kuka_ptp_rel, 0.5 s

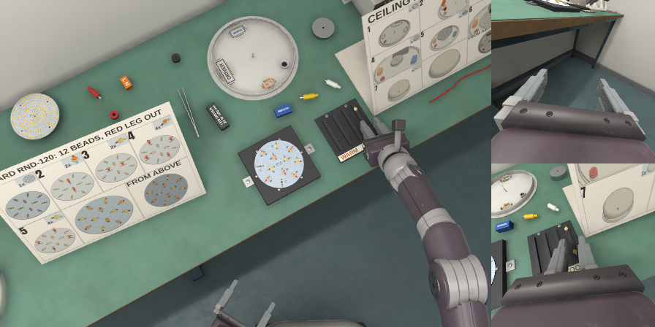R joints -7 28 41 64 133 8 42, 687 -89 840, 77 20 -60, 25 -97 0, 22. L joints 71 46 48 123 -91 -70 143, 289 205 738, 82 -51 -26, -53 -85 2, 94. Torso joints 549. Base. Camera 238 216 2218, 25 0 -97, -2 -100 0

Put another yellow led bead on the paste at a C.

R: PTP_REL {A1 0.36, A2 0.36, A3 -0.38, A4 0.19, A5 -0.52, A6 0.31, A7 0.28}
